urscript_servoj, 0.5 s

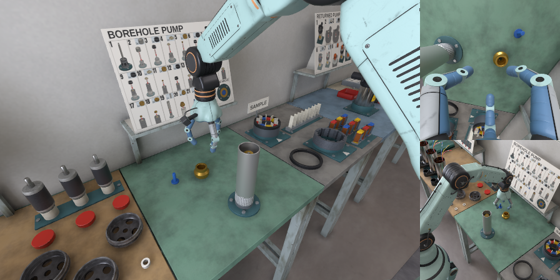R joints -1 30 86 -1 56 13, 540 11 970, -1 0 -100, 98 -19 -1, 68, tips 0 -42 146, 36 21 147, -36 21 146. Torso joints 269. Base. Camera 75 308 1336, 70 -46 -55, -57 -82 -3
servoj([-0.0225, 0.5254, 1.4992, -0.0089, 0.9803, 0.2223])
rq_move(133)
set_thumb([0.000, -0.042, 0.146])
set_index([0.036, 0.021, 0.147])
set_middle([-0.036, 0.021, 0.146])
set_torso([0.269])
set_base([0.000, 0.000, 0.0000])

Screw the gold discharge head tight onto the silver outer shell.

servoj([-0.0344, 0.7426, 1.3764, -0.0183, 0.8776, -0.4470])
rq_move(132)
set_thumb([0.000, -0.043, 0.146])
set_index([0.037, 0.020, 0.147])
set_middle([-0.036, 0.022, 0.146])
set_base([0.000, 0.000, 0.0001])
